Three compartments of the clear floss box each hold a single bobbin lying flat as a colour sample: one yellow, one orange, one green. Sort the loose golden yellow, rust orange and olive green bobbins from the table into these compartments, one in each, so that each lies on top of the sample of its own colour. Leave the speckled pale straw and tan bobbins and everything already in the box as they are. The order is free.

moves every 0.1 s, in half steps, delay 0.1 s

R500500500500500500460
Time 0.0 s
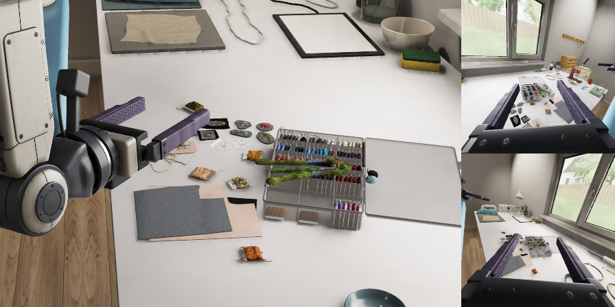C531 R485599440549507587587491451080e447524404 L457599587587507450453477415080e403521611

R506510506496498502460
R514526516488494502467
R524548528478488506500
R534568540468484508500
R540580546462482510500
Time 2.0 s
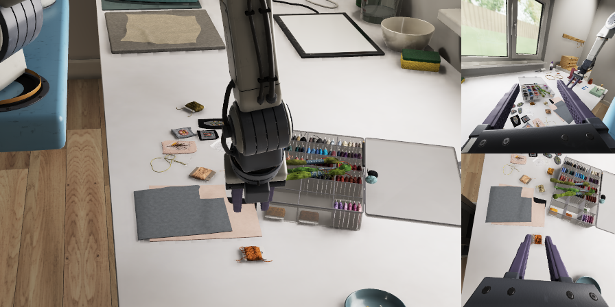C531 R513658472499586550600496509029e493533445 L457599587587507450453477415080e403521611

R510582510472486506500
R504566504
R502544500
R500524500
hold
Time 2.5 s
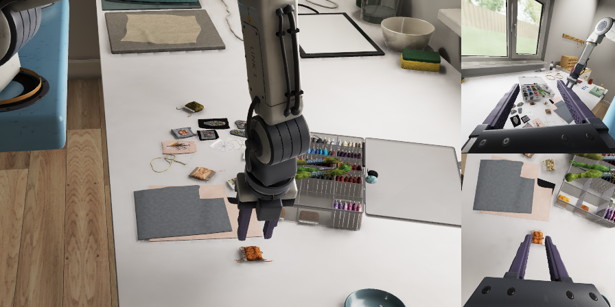C531 R515671473494592539599500515029e499541451 L457599587587507450453477415080e403521611

hold
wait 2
R500502502
R500506504
R500510508500498500500
R498512508
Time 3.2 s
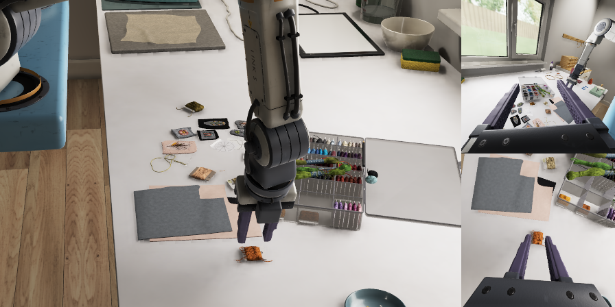C531 R515671474494592539599500515029e500542451 L457599587587507450453477415080e403521611

R498512510
R498512508498498500500
R500514506
R500514504
R500516502
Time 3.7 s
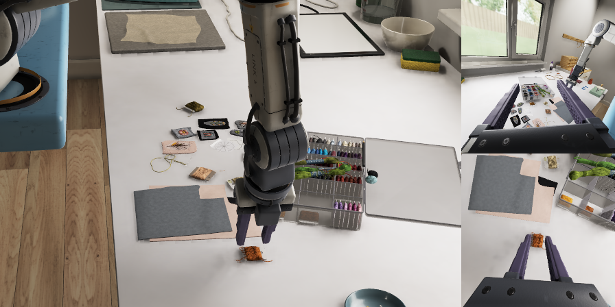C531 R514674475494592538599500516029e501544453 L457599587587507450453477415080e403521611

R500516500
R500516500
R500516500
R500516500
R500516500
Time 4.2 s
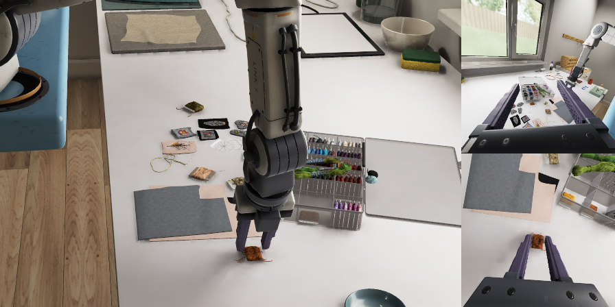C531 R514677475494592538599500517029e502547453 L457599587587507450453477415080e403521611

R500514500
R500500500
hold
hold
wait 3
R500500500500500500493
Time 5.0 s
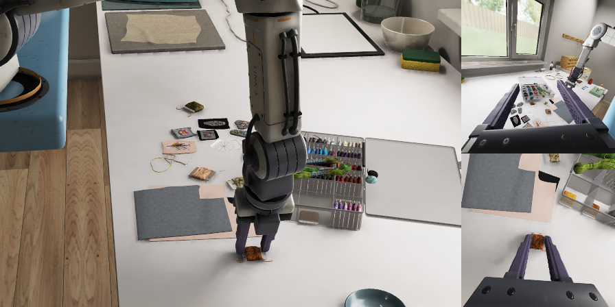C531 R514678475494592538599500516029e502547453 L457599587587507450453477415080e403521611

hold
hold
R500500500500500500496
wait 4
R500476500500502500500
R502450500500506500500
R506416504502512500500
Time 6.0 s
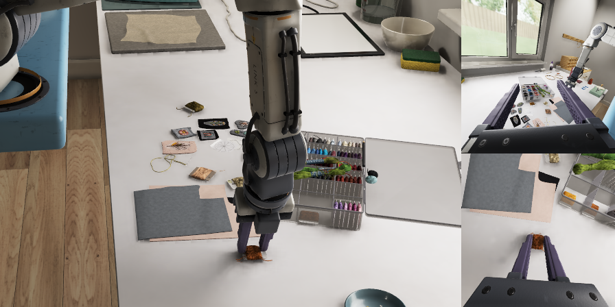C531 R514675475494592538599500516024e501545453 L457599587587507450453477415080e403521611

R514398512502518502500
R536402534502522502500
R559420559500524502500
R579450579500526500500
R593474589500526500500
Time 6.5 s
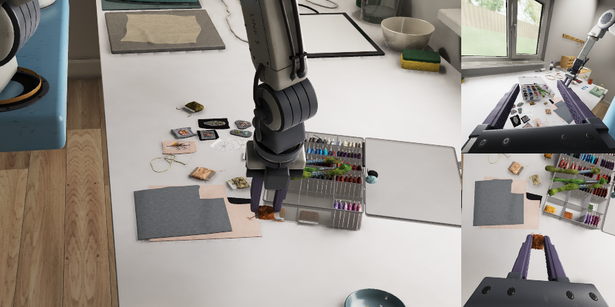C531 R522659482499592539600501502024e494532459 L457599587587507450453477415080e403521611

R597492595502526500500
R597506593502526500500
R583524579502522498500
R565540563500520498500
R542548538
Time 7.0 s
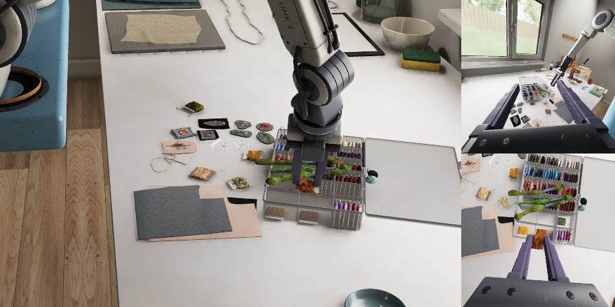C531 R539660499505592539599501486024e498539469 L457599587587507450453477415080e403521611

R522544520
R508532508
hold
hold
hold
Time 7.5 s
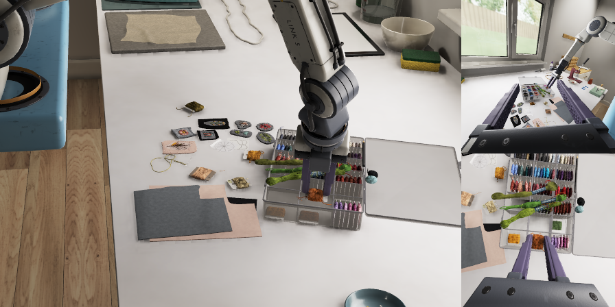C531 R542666501507592539599500483024e501545471 L457599587587507450453477415080e403521611

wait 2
R502502500500502500500
R502506502
R502510502
R502514502
R500514500
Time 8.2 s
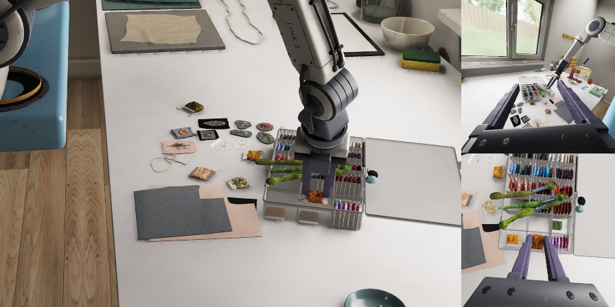C531 R542668502507592539598500482024e501546472 L457599587587507450453477415080e403521611

R500516500
R500516500
R500516500
R500516500
R500516500
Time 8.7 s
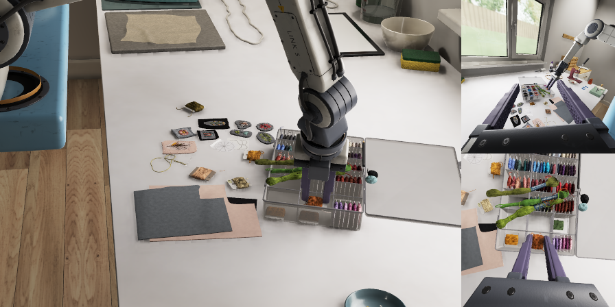C531 R542671502507592539598500482024e502548472 L457599587587507450453477415080e403521611

R500516500
R500516500
R500516500
R500516500
R500516500
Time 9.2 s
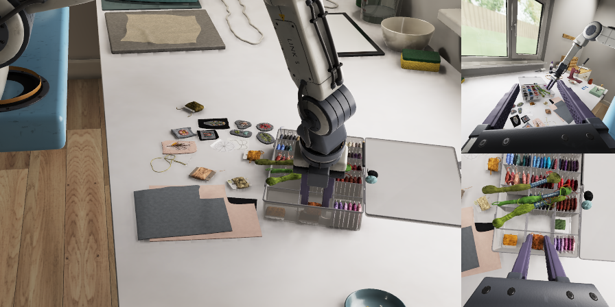C531 R542674502507592539598500482024e503551472 L457599587587507450453477415080e403521611

R500514500
hold
hold
hold
hold
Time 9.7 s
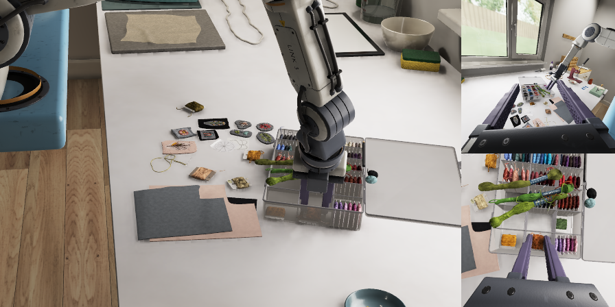C531 R542676502507592539598500482024e504552472 L457599587587507450453477415080e403521611

R500500498500500500510
R500500498500500500506
hold
R500500500
R500482500
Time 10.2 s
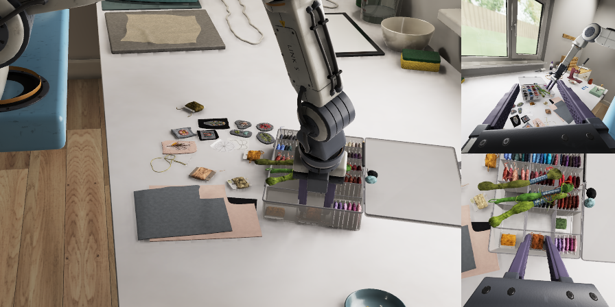C531 R542676501507592539598500482030e504552472 L457599587587507450453477415080e403521611

R500446500
R496412510
R486396530502500500500
R469408558
R453436590502498500500
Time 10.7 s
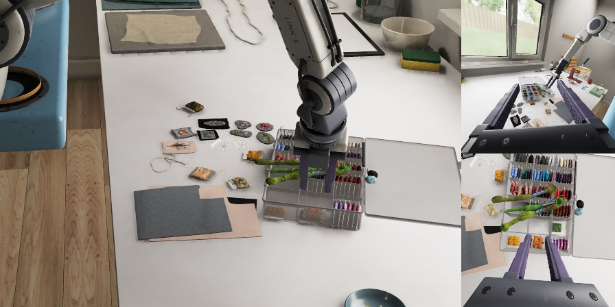C531 R541662505507592539598500482030e498541473 L457599587587507450453477415080e403521611

R441464615502498500500
R435484631502498500500
R433494637504498500500
R431498637
R431506637504498500500
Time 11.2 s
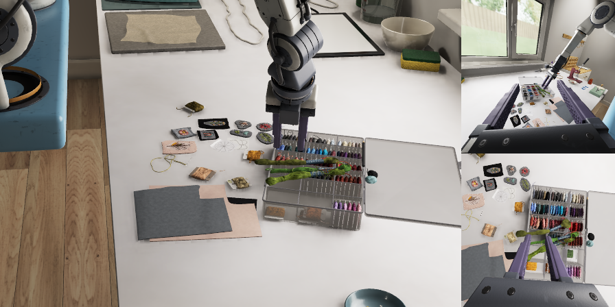C531 R529657529507591541599500483030e491536489 L457599587587507450453477415080e403521611

R433520633
R441542617504498500500
R457568586
R474580552
R488576526
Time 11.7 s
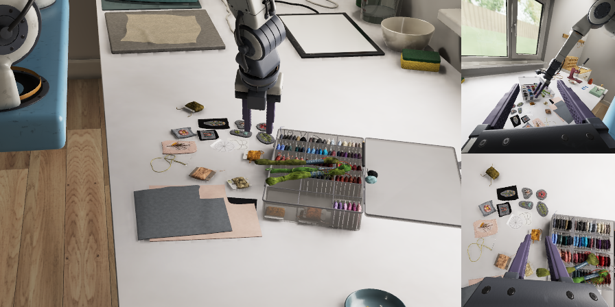C531 R519666550507590542599500484030e487543504 L457599587587507450453477415080e403521611

R496556510
R498534504
hold
hold
hold
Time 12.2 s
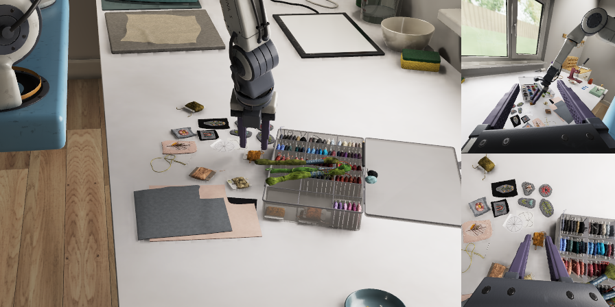C531 R518673551507590542599500484030e489549506 L457599587587507450453477415080e403521611

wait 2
R502502502500498500500
R502506506
R502508508
R502510508500498500500
R502512506
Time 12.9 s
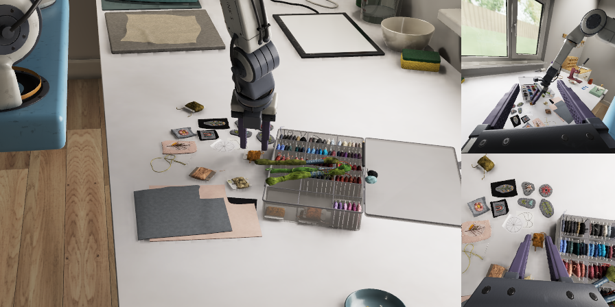C531 R518674552506590543599500485030e489550507 L457599587587507450453477415080e403521611

R502514504
R500516502
R500516500
R500514500
R500510500
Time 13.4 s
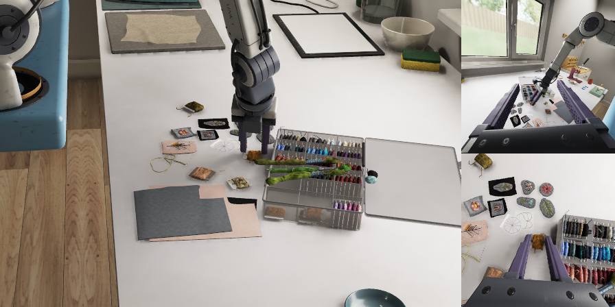C531 R518677553506590543599500486030e490553507 L457599587587507450453477415080e403521611

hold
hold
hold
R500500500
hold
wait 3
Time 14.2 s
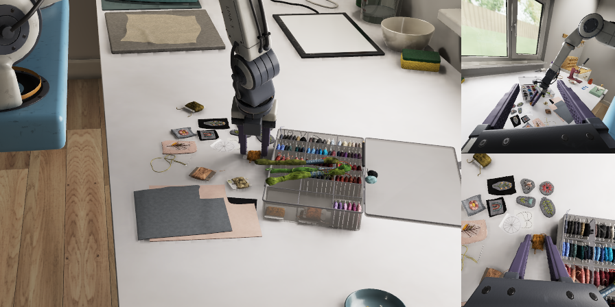C531 R518678553506590543599500486030e490553507 L457599587587507450453477415080e403521611

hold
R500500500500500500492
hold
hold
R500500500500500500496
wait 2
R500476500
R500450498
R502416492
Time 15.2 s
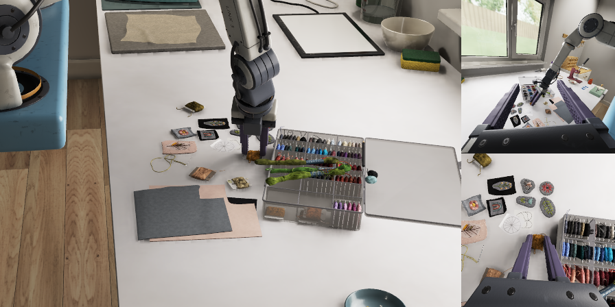C531 R519676553506590543599500486024e489551507 L457599587587507450453477415080e403521611

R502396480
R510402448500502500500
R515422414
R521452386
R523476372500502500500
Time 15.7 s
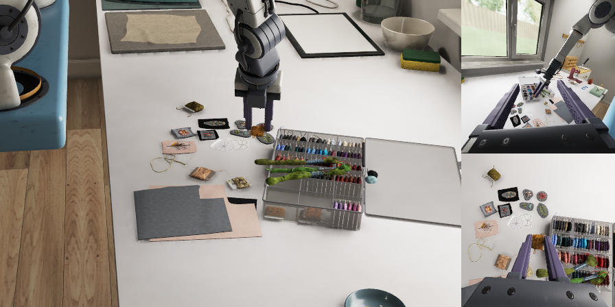C531 R520659544507590543599500485025e487536497 L457599587586507450453477415080e403521611

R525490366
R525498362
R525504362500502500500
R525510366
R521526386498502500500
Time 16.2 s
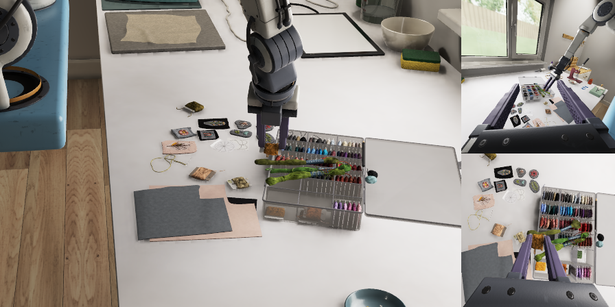C531 R525657518507590543599500484024e492533480 L457599587586507450453477415080e403521611

R517542410498502500500
R511548444
R506546470
R502530488
hold
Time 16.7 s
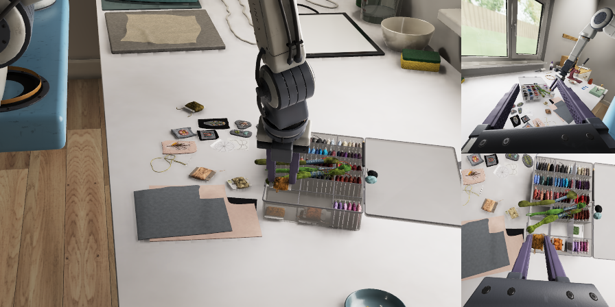C531 R528665504507590542599500483024e498539473 L457599587587507450453477415080e403521611

hold
R500502500
hold
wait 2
R500504500
R498508500500502500500
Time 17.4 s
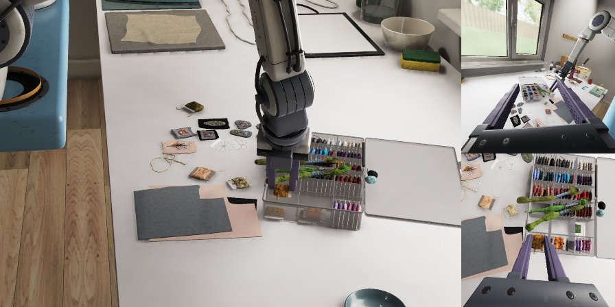C531 R528666504508590542598500483024e498540473 L457599587586507450453477415080e403521611

R498512500
R498512500
R500514500
R500514500
R500516498
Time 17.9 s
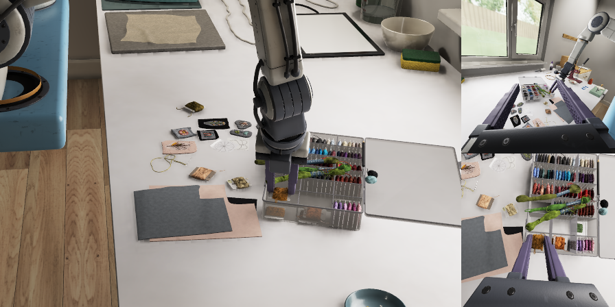C531 R528668504508590542598500482024e499542473 L457599587587507450453477415080e403521611

R500516498
R500516500
R500516500
R500516500
R500516500
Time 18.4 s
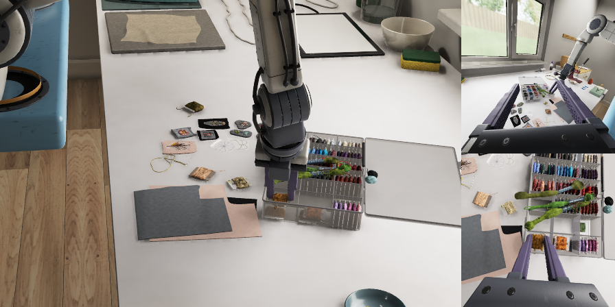C531 R527672504508590542598500482024e500544473 L457599587587507450453477415080e403521611

R500516500
R500516500
R500516500
R500514500
hold
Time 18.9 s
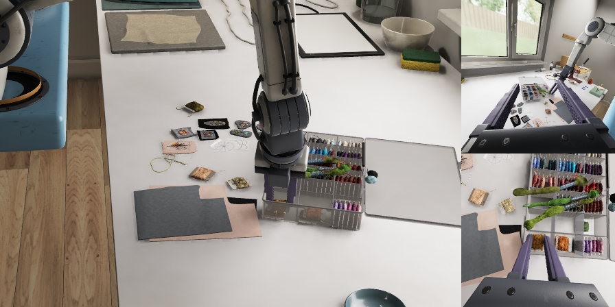C531 R527675504508590542598500482024e502547474 L457599587587507450453477415080e403521611

hold
R500500500
hold
hold
hold
hold
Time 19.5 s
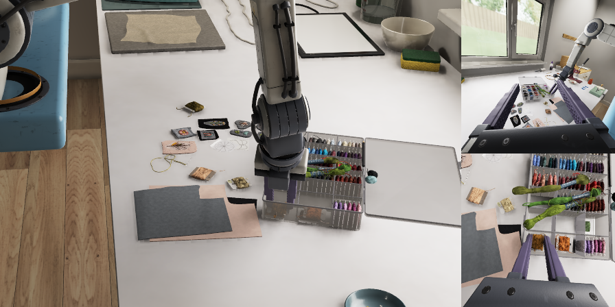C531 R527675504508590542598500482024e502547474 L457599587587507450453477415080e403521611

hold
R500500500500500500510
R500500500500500500506
hold
hold
R500498500
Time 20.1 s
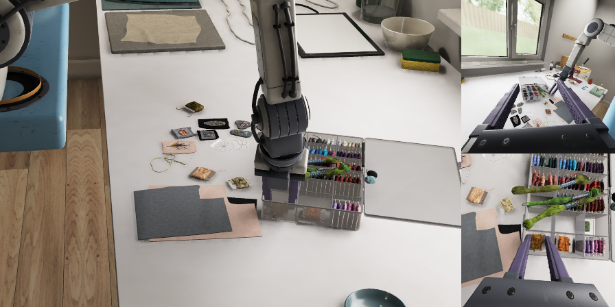C531 R527675504508590542598500482030e502547474 L457599587587507450453477415080e403521611

R500470500
R500434502
R494406514502494500500
R486400534502484500500
R471420566502476502500
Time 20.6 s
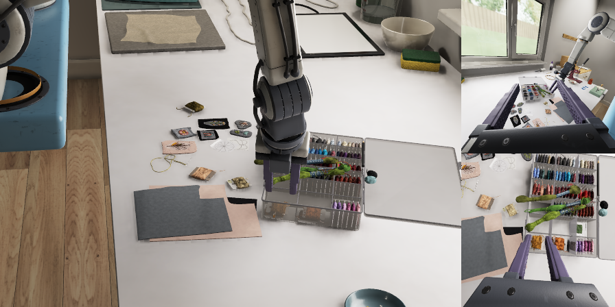C531 R527664506507590543599499484030e497538474 L457599587587507450453477415080e403521611

R459448598500470502500
R451472620500468502500
R447488630500466500500
R445494633502466500500
R443498633502466500500
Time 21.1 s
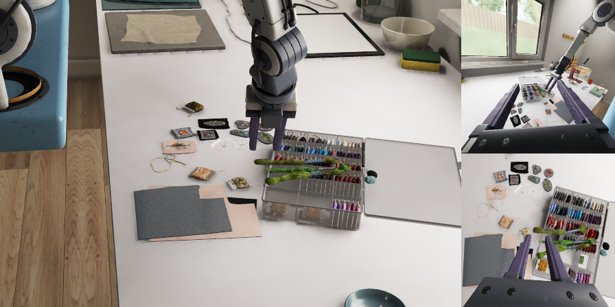C531 R518657527498590543600500505030e490534487 L457599587587507450453477415080e403521611

R445500635502468500500
R445500635502468500500
R445500635502468502500
R445500633502466502500
R445498633502466500500
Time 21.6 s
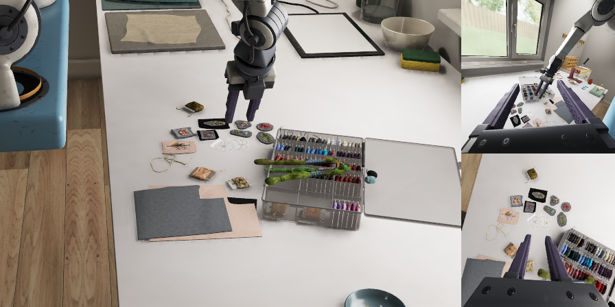C531 R508657554487590543596501527030e484538503 L457599587587507450453477415080e403521611

R443500633502466500500
R443498633502468500500
R445500633502468500500
R445500633502468500500
R445502631502468500500
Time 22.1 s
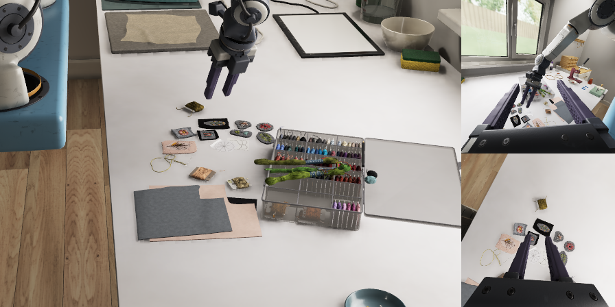C531 R497657580478589539588500548030e478547517 L457599587587507450453477415080e403521611

R447514630502468500500
R451532622502468500500
R461556596502470500500
R473574564502474500500
R486574534502482500500
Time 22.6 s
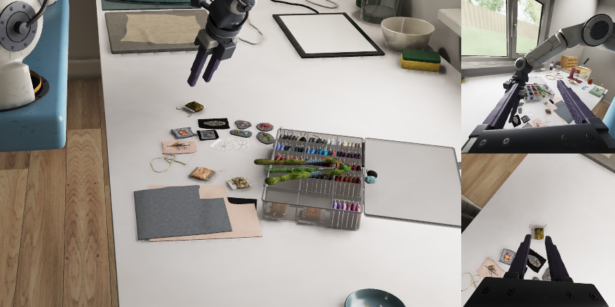C531 R489664601470589534576500565030e473567528 L457599587587507450453477415080e403521611

R494564516
R498542506
hold
hold
R500502500500500500500
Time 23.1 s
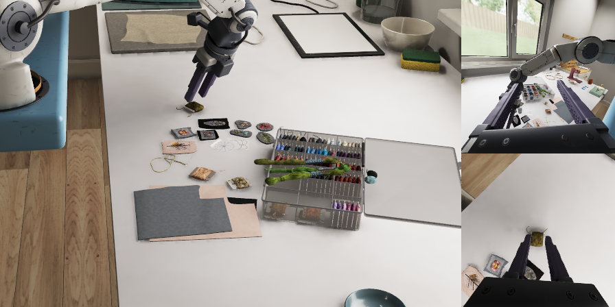C531 R488673603469589533573500569030e473578530 L457599587587507450453477415080e403521611

hold
hold
R500500500500500500503
R498502502
R496506504
R494508508
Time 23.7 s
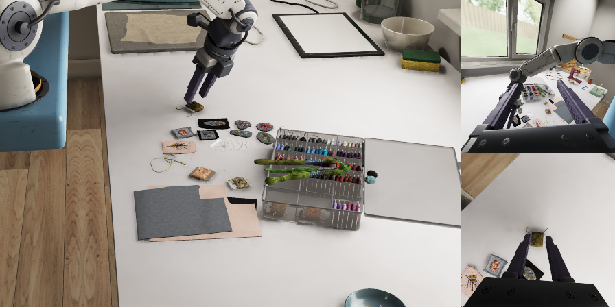C531 R488673603468589533573500569033e473579530 L457599587587507450453477415080e403521611

R494510508
R494512506
R496514502
R498514502
R500516502
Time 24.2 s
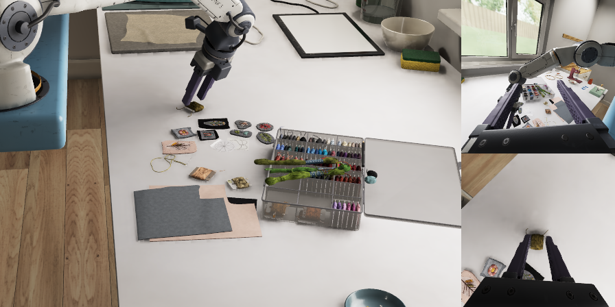C531 R487675604469589533573500569033e472582530 L457599587587507450453477415080e403521611

R500516500
R500512500
hold
hold
hold
R500504500500500498492
